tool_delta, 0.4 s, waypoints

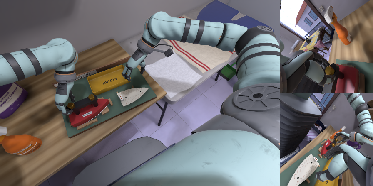R -6 441 349, 1 100 0, -84 1 -54, 51, tips 13 8 104, 18 71 105, 4 71 105. L -256 482 227, 1 100 0, 14 0 99, 30, tips 13 -18 104, 18 -61 106, 3 -61 105. Base. Camera 620, 3 86 51, 100 -3 0

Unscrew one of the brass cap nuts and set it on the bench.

R500501500t500500500i500500500m500500500 L500501500501501600501t500501500i500500500m500500500 B500500500
